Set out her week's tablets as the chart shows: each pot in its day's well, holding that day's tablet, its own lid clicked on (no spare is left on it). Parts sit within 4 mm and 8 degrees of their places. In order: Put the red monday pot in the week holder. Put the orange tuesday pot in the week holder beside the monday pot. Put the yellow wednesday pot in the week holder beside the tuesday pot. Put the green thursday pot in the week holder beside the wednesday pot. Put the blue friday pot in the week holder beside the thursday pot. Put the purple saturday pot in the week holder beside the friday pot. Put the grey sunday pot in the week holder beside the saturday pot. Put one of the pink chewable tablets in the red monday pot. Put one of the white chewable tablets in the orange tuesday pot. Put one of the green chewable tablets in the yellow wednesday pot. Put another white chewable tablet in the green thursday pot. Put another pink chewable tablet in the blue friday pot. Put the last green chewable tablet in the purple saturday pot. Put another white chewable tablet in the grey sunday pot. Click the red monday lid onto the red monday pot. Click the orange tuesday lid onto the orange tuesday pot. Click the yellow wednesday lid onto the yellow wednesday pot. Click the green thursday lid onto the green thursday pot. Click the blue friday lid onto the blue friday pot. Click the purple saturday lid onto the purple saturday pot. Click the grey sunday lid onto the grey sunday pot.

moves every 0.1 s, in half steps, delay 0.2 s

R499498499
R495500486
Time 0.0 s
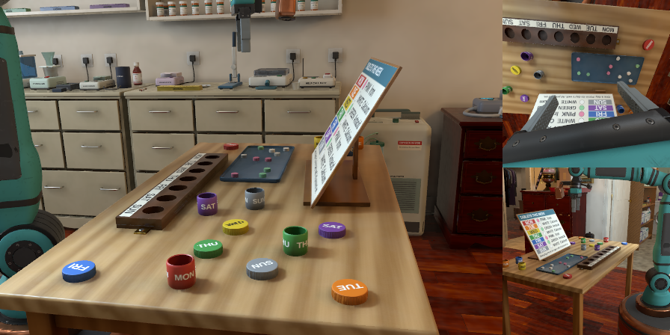C515 R493506537500600500490500599110

R492506464500498500500
R486512434500496500500
R482520406500492500460
R479526384500492500460
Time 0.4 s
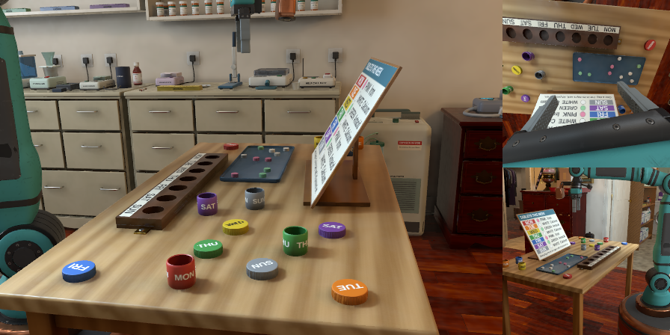C515 R492507533500600500489500599110

R474530370500490500467
R473534363499490499500
R473538360499490499500
R475540361499490499500
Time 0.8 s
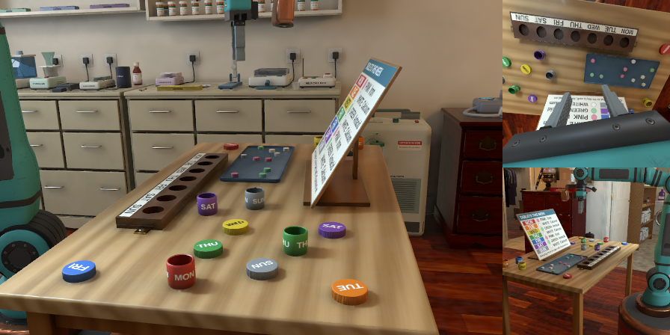C515 R489511514500600501484499599056

R475542361499490499500
R475544361497490500500
R475546361497490500500
R473548363499490501500
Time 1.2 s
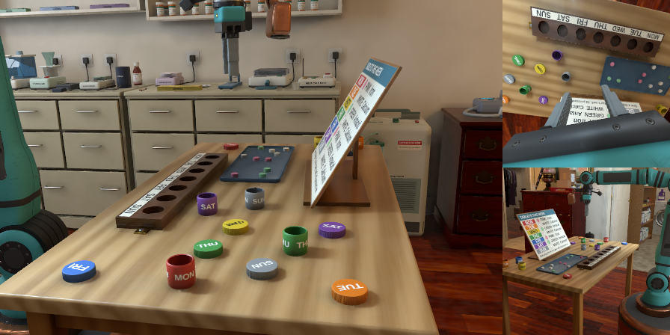C515 R486518493500600501479499598056

R475550364499490501500
R475552364499490501500
R476554366497490500500
R476556366499490499500
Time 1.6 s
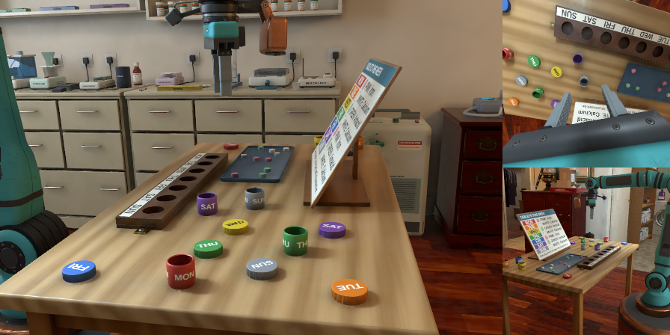C515 R482526472500600501474499596056

R474558367499490499500
R476560368497490500500
R476562368497490500500
R476564368497490500500
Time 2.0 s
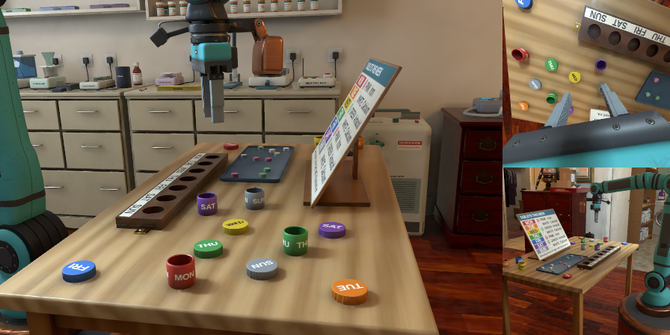C515 R479535451500600501469499595056

R477564370499492501500
R476566371497492500500
R477568373499490501500
R475570374497490500500
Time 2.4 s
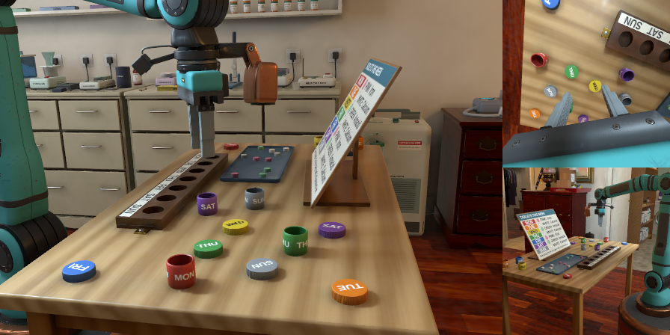C515 R476546430500600501464499593056

R475572374497490500500
R478572383497492500500
R480570394497492500500
R485562417
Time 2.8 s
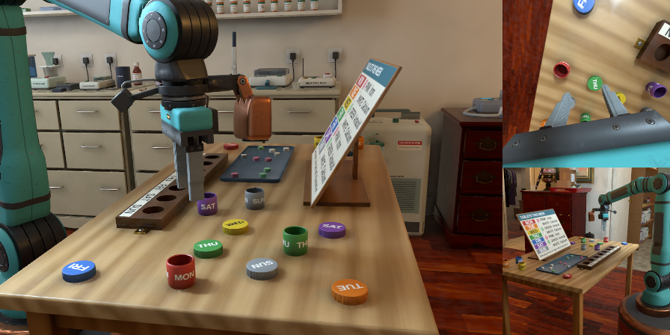C515 R472557411500600501459500591056

R489550443500496500500
R495536467
R497522484
R497512494
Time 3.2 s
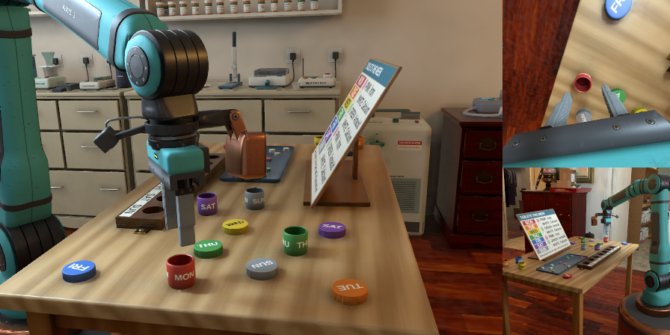C515 R471566399500600501457499590056

hold
hold
hold
hold
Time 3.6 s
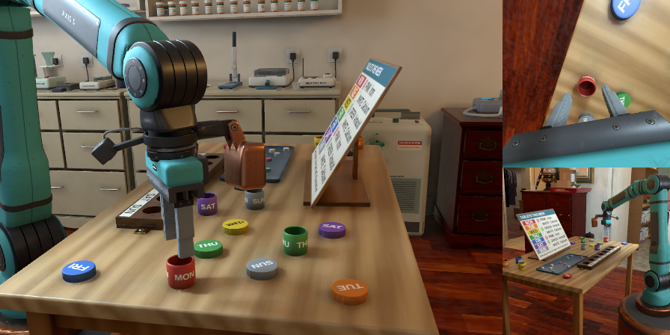C515 R471568399500600501457500590056

hold
hold
R497494503
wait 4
R500528503
R500556506
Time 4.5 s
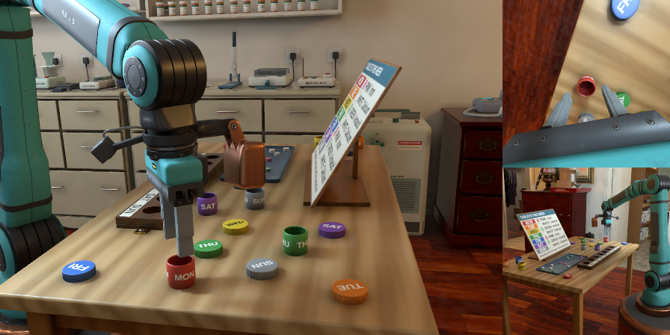C515 R470567399500600501457500590056

R500564506
R500548503
hold
R499508501
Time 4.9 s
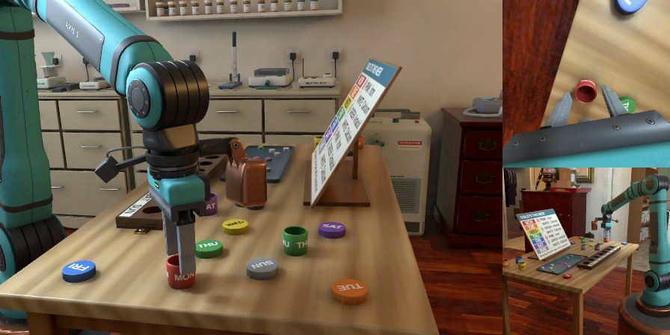C515 R471576399500600501457499590056

hold
hold
hold
hold
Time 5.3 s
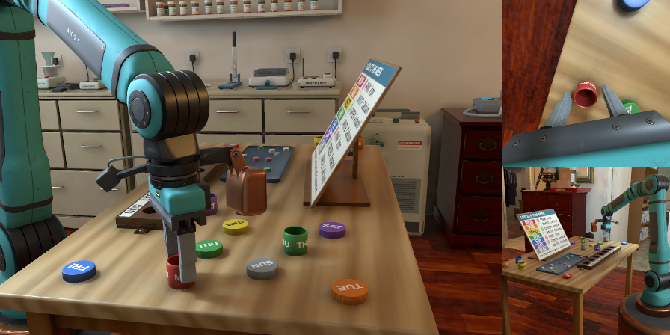C515 R471577399500600501457500590056

R499496501500500500460
R499496501500500500460
R499496501500500500460
R499498501500500500490
R499498501500500500490
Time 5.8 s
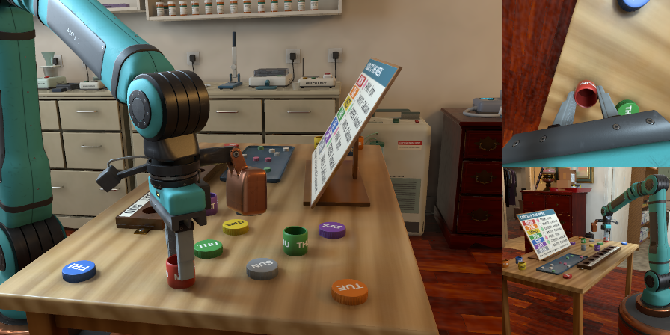C515 R471577399500600501457499590038

R499498501500500500490
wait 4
R497474503
R498448507
R497416521
R498396540
R498400572
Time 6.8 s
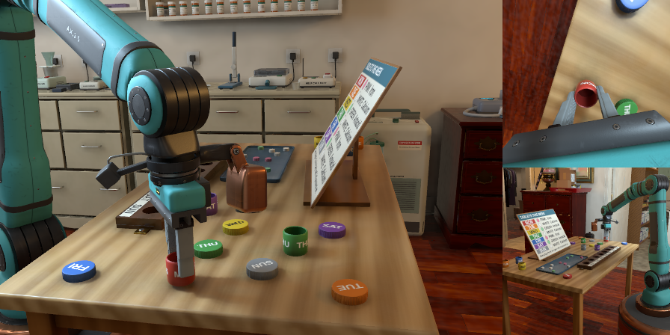C515 R471573399500600501457499590038

R497414602
R497438629
R497458643
R498472650
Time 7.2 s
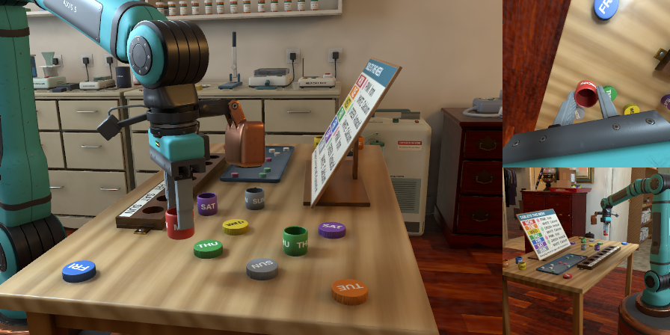C515 R471559410500600500457500590038

R498480653
R498482653
R496484654
R496486654
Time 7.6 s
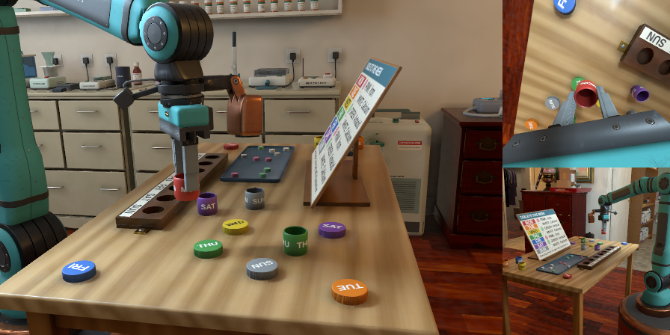C515 R470554433500600500457500590038

R496488654
R498490653
R498492653501500499500
R498496653
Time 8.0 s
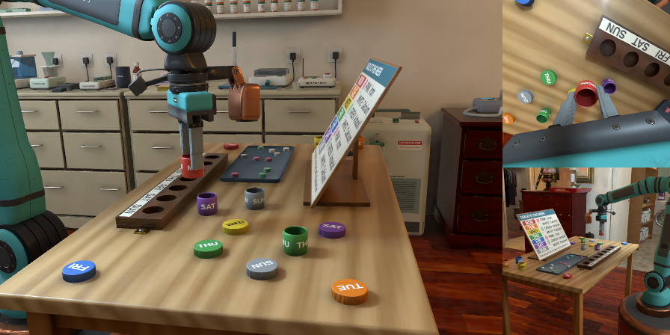C515 R470552457500600500457500590038

R496498654
R496498654
R497500656
R498502653
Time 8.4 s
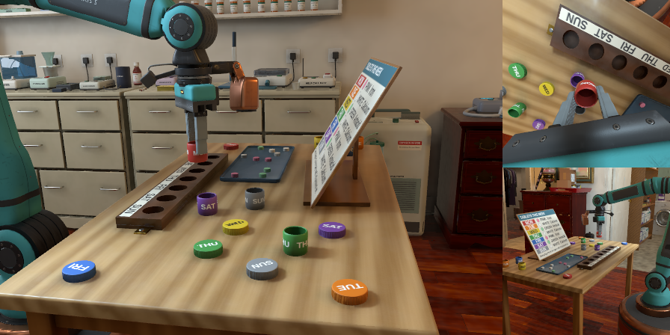C515 R470552481500600499457501590038

R499506654
R498508653
R498510653
R498512653
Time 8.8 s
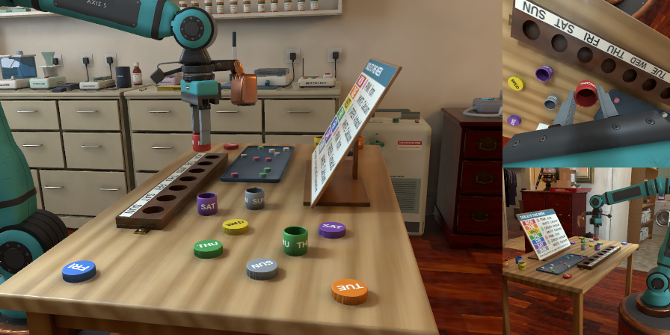C515 R469552505500600499457501590038

R498512653
R499514654
R498518653
R499522651
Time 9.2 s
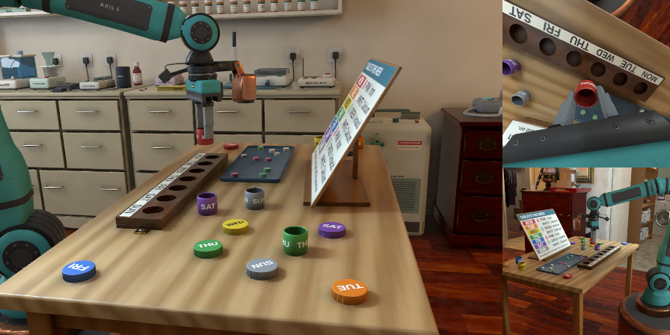C515 R469554528500600499457501590038

R498528647
R499542630
R497556607
R498560572
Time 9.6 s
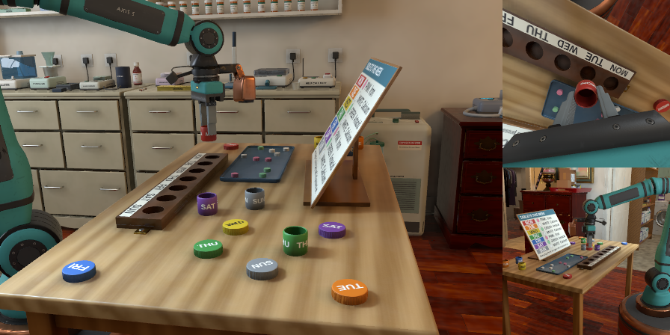C515 R469557551500600499457501590038

R498552542
R499534517
R500516506
hold
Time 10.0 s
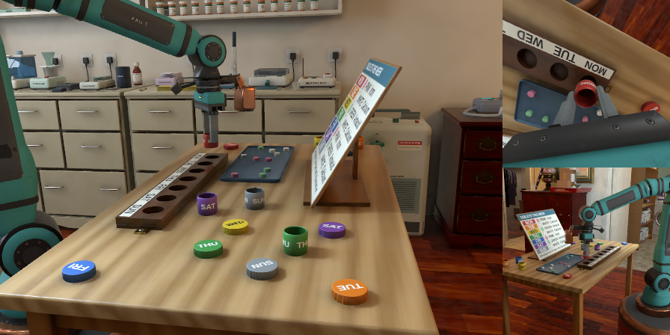C515 R468566563500600500457500590038

hold
hold
hold
hold
R499500499
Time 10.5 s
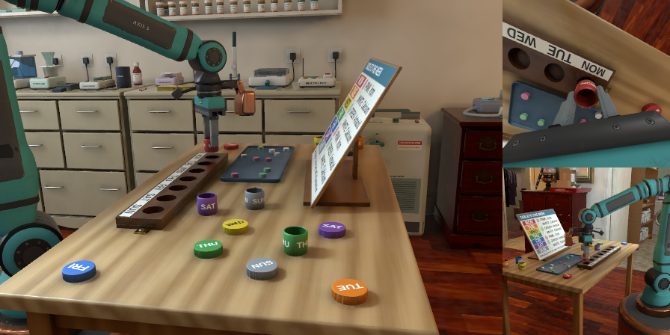C515 R469568564500600500457500590038

R499500496
hold
hold
hold
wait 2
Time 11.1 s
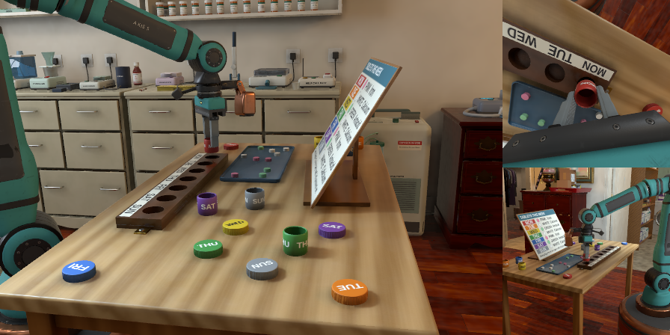C515 R469568563500600500457500590038

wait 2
R500508500
R500516500
R500524500
R499524499
R499522499
R499520499
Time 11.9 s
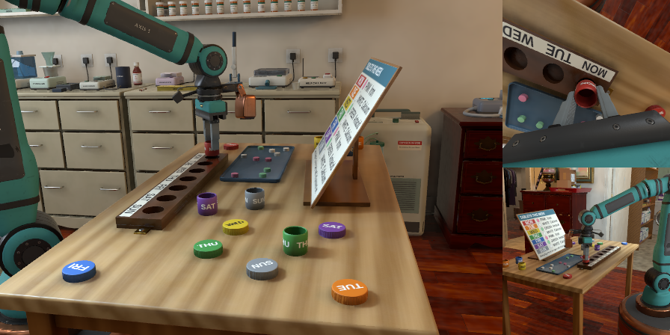C515 R469571563500600500457500590038

R499518499
R499514499
R499510499
hold
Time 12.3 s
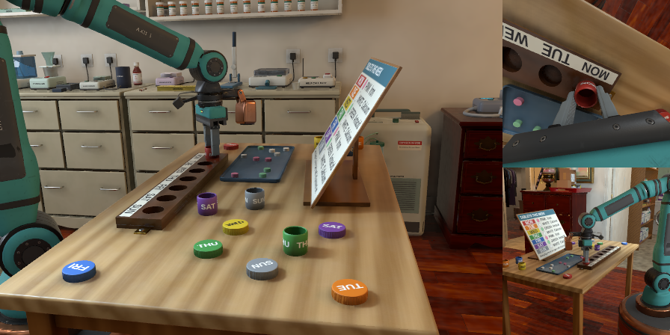C515 R469575563500600500457500590038

hold
hold
R497498500500500500512
hold
hold
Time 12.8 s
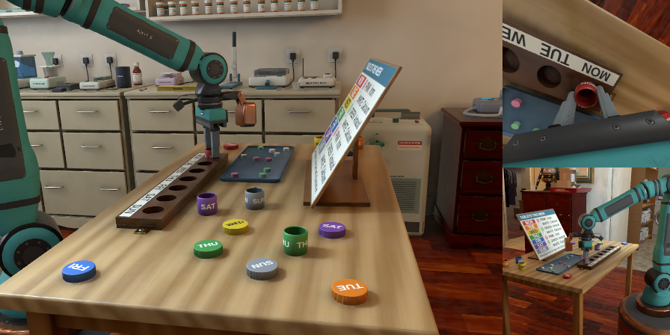C515 R469575563500600500457500590038

hold
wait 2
R501474499
R510450502
R532426509
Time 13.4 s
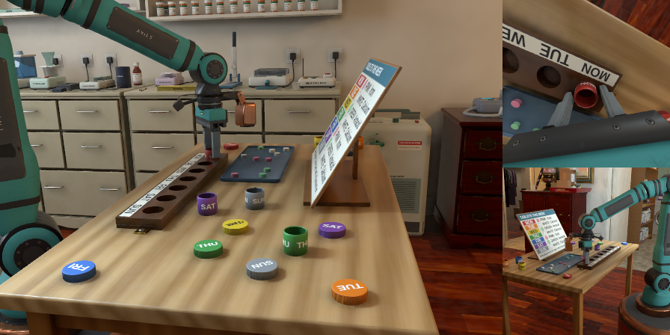C515 R469575563500600500457500590050

R560416519500500500506
R592428530
R617444540
R633462547
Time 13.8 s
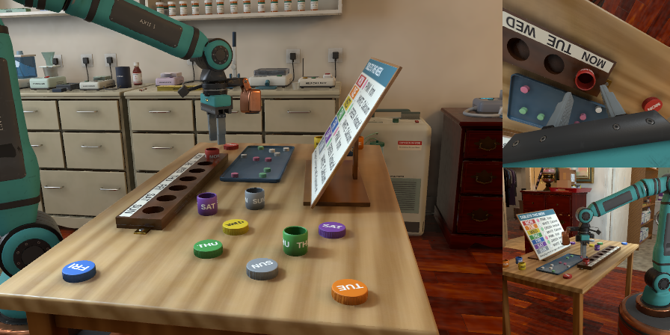C515 R474565565500600500457500590056

R640472548
R642478547
R643482546
R643486546
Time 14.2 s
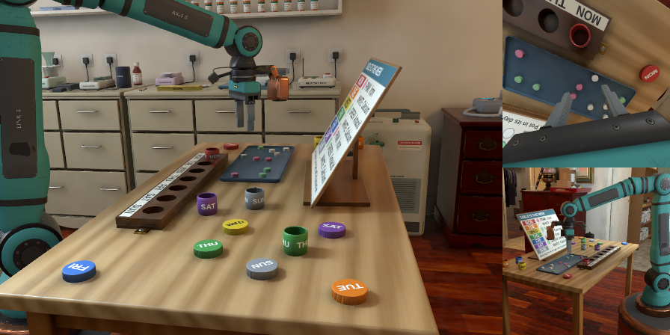C515 R498558573499600500457500590056

R645490547
R642494547
R642498547
R642502547
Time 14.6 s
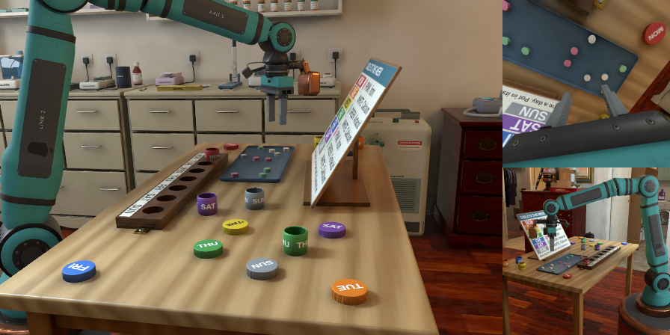C515 R520556581499600500457500590056

R643506546
R645510547
R643514546
R642520547
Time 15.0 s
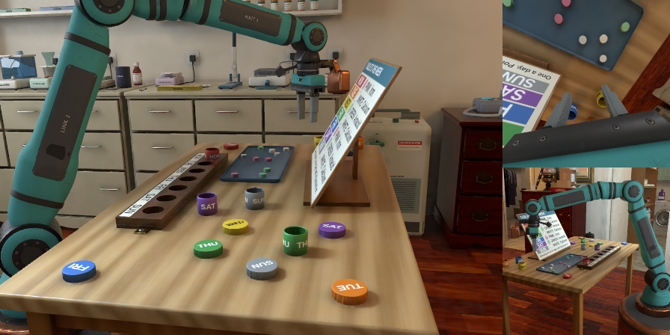C515 R543557589499600500457500590056

R638524546
R628528544
R613532536
R584532527
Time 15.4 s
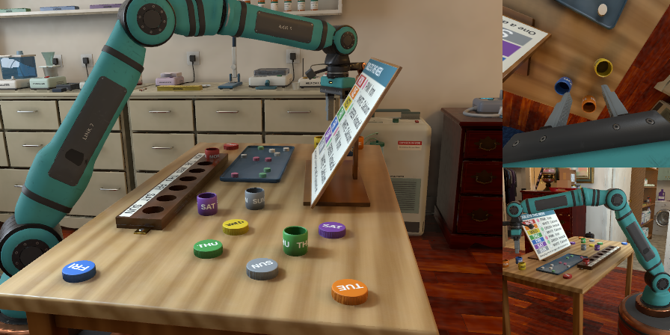C515 R565561597499600500457500590056

R556530517
R529522509
R513514502
hold
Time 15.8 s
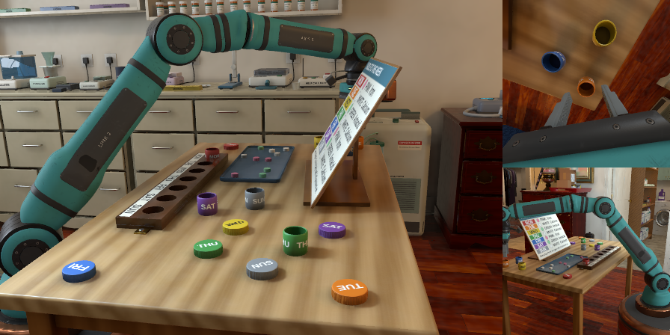C515 R576566600499600500457500590056

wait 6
R497496497
hold
hold
R499526499
R499552499
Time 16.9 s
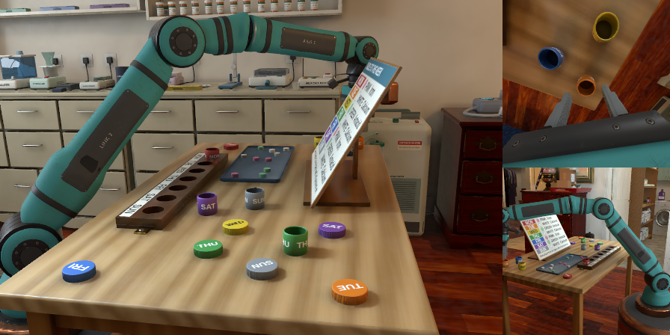C515 R577568600500600500457500590056

R497562500
R499546499
R496522498
hold
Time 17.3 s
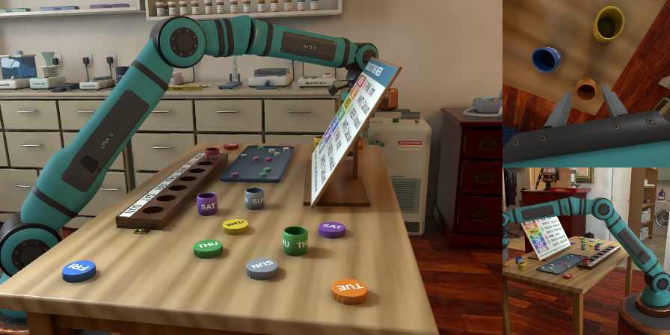C515 R577575601500600500457500590056

hold
hold
hold
R499496499500500500460
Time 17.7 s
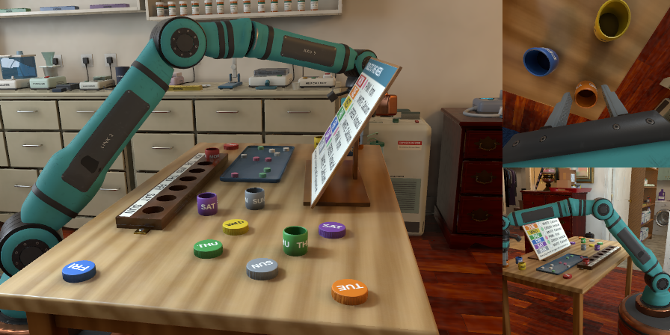C515 R577577601500600500457500590056

R499496499500500500460
R499496499500500500460
R499496499500500500490
R499496499500500500490
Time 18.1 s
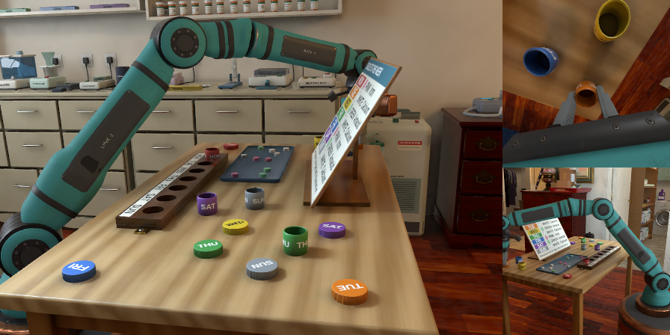C515 R577577601500600500457500590038

R499496499500500500490
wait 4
R497474497
R496450496
R485416492
R468398486
R436402474
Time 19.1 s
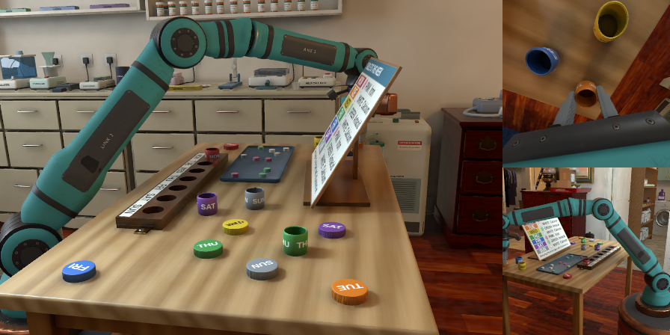C515 R577573600500600500457500590038

R409420461
R384446451
R371468444
R366482441500500500500
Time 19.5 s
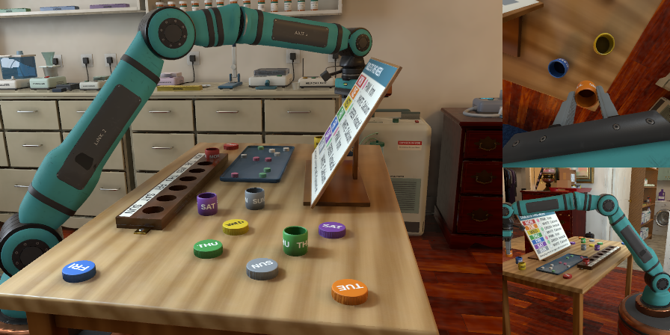C515 R567559597500600500457500590038

R364490439
R365494436
R365496436
R365496433
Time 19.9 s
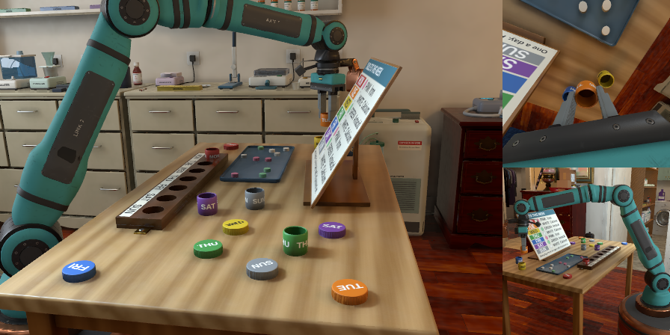C515 R547557588500600500457500590038

R366496432
R368496431
R368498431
R368498431
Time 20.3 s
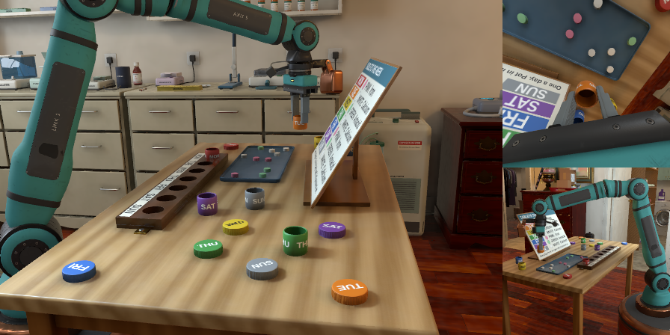C515 R526556577500600500457500590038

R368498431
R366498429
R366498432
R366500432
